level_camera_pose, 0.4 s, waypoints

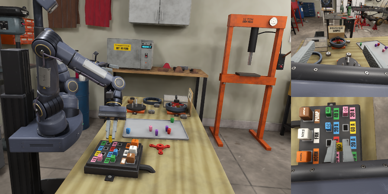R -122 382 830, 0 81 -59, -100 0 1, 13. L -209 207 1551, 97 7 -25, -25 6 -97, 110. Base. Camera 472, 1 25 97, 100 -5 0
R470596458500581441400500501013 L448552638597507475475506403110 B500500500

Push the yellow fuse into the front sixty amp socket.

R465599443496581441400500508000
